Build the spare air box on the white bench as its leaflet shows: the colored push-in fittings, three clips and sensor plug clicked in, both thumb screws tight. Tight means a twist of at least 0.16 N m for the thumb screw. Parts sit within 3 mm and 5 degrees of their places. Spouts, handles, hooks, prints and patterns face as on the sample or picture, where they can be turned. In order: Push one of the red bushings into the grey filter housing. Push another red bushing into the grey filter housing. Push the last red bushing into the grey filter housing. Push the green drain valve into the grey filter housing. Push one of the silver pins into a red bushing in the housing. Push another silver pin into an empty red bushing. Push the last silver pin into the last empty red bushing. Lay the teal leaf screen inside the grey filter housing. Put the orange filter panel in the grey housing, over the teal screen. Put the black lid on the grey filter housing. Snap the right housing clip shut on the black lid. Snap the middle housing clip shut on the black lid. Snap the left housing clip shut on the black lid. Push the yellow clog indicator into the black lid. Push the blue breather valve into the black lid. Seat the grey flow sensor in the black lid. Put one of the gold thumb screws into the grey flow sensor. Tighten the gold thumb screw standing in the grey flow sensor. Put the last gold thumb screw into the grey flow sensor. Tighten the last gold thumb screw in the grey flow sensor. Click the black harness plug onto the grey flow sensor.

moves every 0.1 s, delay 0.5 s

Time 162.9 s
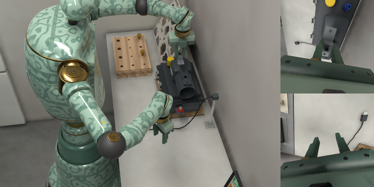C546 R513815479500600499439501580046e469749423 L541782570499600501599500513023e499746620

hold
hold
L498504500
L497509500499500501500
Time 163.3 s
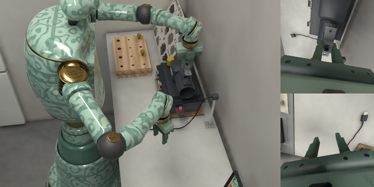C546 R513815479500600499439501580046e469749423 L547785558500600502599500512023e499748609

L498512500
L499511500
L499511500
L499512500
